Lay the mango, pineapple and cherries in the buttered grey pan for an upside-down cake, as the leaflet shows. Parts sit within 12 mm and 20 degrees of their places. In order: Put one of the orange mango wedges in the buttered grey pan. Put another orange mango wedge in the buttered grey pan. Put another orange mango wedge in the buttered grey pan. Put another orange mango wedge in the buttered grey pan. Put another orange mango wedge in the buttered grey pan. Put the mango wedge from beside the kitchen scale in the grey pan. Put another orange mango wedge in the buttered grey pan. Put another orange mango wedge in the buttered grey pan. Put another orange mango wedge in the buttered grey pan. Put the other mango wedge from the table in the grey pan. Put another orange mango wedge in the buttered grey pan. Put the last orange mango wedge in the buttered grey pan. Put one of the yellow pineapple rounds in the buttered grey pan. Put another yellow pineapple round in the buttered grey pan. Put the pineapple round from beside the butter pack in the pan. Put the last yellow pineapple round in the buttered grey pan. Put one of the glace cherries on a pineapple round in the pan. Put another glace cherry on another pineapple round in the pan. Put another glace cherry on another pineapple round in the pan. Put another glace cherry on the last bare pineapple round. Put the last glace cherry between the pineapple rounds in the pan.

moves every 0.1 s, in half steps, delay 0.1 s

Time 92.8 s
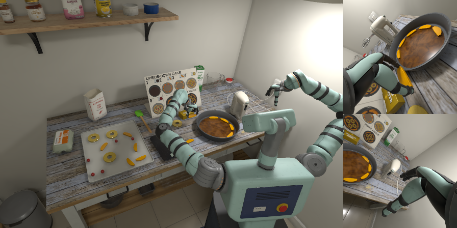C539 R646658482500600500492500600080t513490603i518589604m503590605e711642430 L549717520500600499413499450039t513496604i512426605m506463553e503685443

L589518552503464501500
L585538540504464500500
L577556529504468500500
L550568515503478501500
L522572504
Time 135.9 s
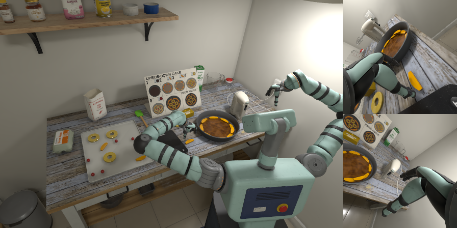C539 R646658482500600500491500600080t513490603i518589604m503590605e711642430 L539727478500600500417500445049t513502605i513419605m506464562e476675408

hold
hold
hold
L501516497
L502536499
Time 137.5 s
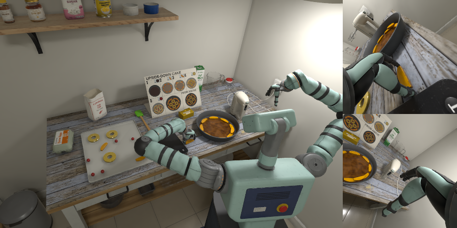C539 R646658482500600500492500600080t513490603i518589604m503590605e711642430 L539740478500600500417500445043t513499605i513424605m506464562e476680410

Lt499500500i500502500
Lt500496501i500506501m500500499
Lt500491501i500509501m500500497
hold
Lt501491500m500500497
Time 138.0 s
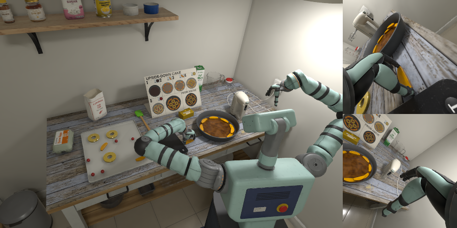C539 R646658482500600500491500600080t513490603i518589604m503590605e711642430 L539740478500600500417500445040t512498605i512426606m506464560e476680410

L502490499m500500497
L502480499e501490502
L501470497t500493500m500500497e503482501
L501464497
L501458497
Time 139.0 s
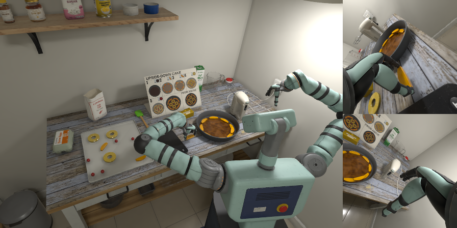C539 R646658482500600500492500600080t513490603i518589604m503590605e711643430 L539730478500600500416500446039t513497605i513427606m506464554e476675409

L502494499
L504476503500498500500
L507458510500494500500
L519450529501486502500
L531448549503478501500
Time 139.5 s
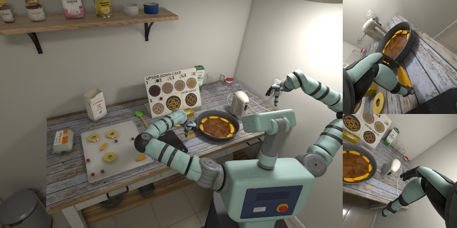C539 R646658482500600500492500600080t513490603i518589604m503590605e711642430 L541723482500600500419500441040t513497605i513427606m506463553e478673411

L542460566502472499500
L547474575500466500500
L550486578500464500500
L550496578503464501500
L548506579503464501500
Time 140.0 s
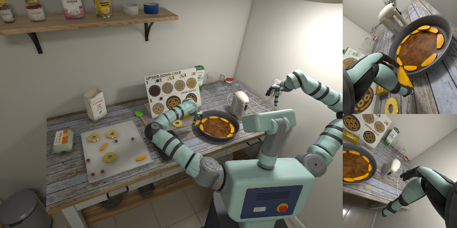C539 R646658482500600500492500600080t513490603i518589604m503590605e711642430 L554717502500600499441499419040t513497605i513427606m506463553e490672430

L548514579503466501500
L545534571503468501500e569508562
L538554562503472501500e561520550
L524562539504482500500
L511562517504490500500
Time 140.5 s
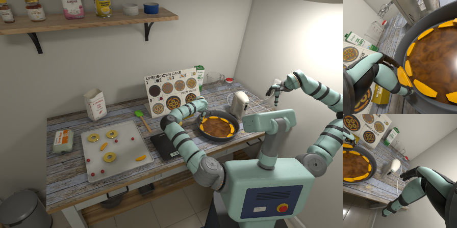C539 R646658482500600500491500600080t513490603i518589604m503590605e711643430 L565728520500600499464499407040t513497605i513427606m506463553e506676444

L502550504
L501534497
L501516497
hold
hold
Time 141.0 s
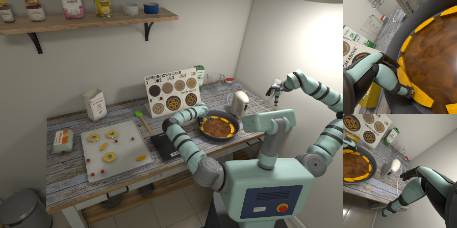C539 R646658482500600500492500600080t513490603i518589604m503590605e711643430 L566737521500600500466500406040t513497605i513427606m506463553e507681446

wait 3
L498496496
hold
L498496496
hold
hold
Lt500495500i500505500
Lt500498500i500502500
Lt500501500i500499500
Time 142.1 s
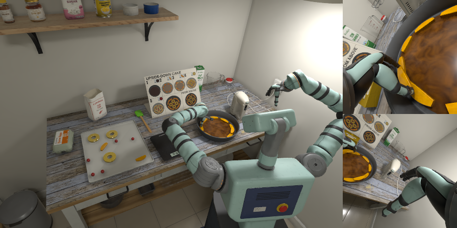C539 R646658482500600500491500600080t513490603i518589604m503590605e711643430 L565737521500600500466500406040t513497605i513426606m506463553e507681445

Lt500501500i500499500
Lt500502500i500498500
Lt500502500i500498500
Lt500503500i500497500
Li500496500m500500501
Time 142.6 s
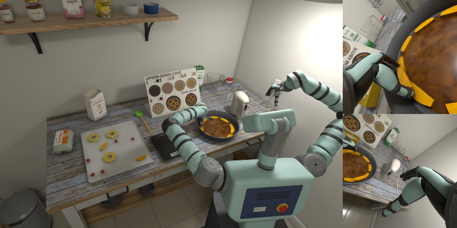C539 R646658482500600500491500600080t513490603i518589604m503590605e711643430 L565737521500600500466500406047t513502604i513422606m506463553e507681445

Lm500501505
Lm500500505
L499494498i500499500m500500505
L499476498i500499500m500500505
L497454495m500500504
L485436483500504500500m500500503
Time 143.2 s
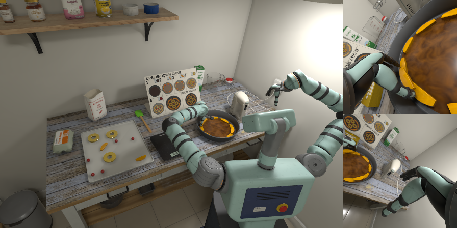C539 R646658482500600500491500600080t513490603i518589604m503590605e711643430 L565732521500600500466500406048t513502604i513419606m506463561e506678445

L467426470500510500500
L444434456500516500500
L423452449498520501500
L408468455497522499500
L398482466497522499500
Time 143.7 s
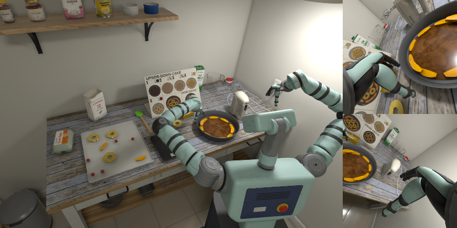C539 R646658482500600500491500600080t513490603i518589604m503590605e711643430 L548717511500600501452500412048t513502604i513419606m506463562e492673432

L395492483499520498500
L394498499500516500500e475514472
L398502515498512501500e490512489
L409504523498508501500
L428508525500506500500
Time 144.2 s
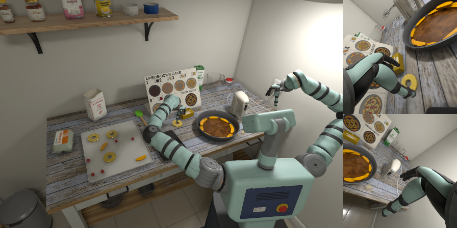C539 R646658482500600500491500600080t513490603i518589604m503590605e711643430 L520717512500600500440500420048t513502604i513419606m506463562e485676424

L451510522
L477506512
L494500501501500502500
hold
L503496496
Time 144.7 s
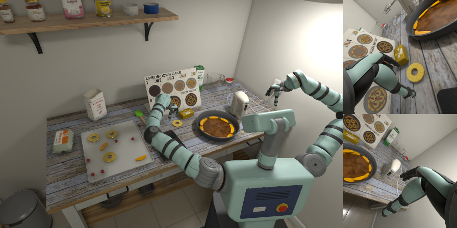C539 R646658482500600500491500600080t513490603i518589604m503590605e711643430 L513719516500600500439500421048t513502604i513419606m506463562e486678426

B500501501
B500507506
B501519515
B502531525
B502543534
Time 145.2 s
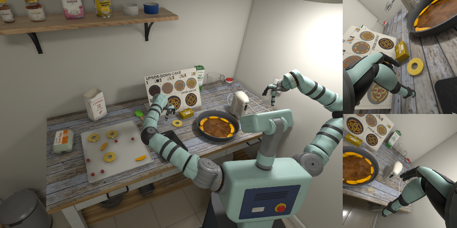C539 R639658483499600500488500599080t513490603i518589604m503590605e705643432 L505718512499600500441500419048t513502604i513419606m506463562e480678423

B501552542
B501558547
B502561550
B502560550
B501556546
